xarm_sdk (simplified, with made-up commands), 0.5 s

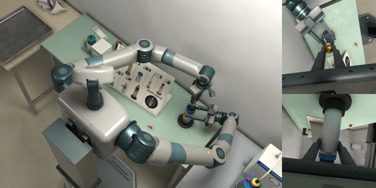R 584 -211 137, -32 89 -34, -94 -34 0, 57. L 585 -217 277, 0 0 -100, -98 18 0, 24. Base. Camera -309 -488 1761, 41 30 -86, 67 -74 7
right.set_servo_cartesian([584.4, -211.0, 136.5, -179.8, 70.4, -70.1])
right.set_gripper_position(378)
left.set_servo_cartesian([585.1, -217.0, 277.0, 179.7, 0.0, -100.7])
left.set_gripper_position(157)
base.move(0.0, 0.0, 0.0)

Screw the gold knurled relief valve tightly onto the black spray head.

right.set_servo_cartesian([584.5, -211.7, 136.1, -179.9, 70.2, -70.2])
right.set_gripper_position(295)
left.set_servo_cartesian([586.5, -218.2, 268.3, 179.7, 0.1, -100.6])
left.set_gripper_position(69)
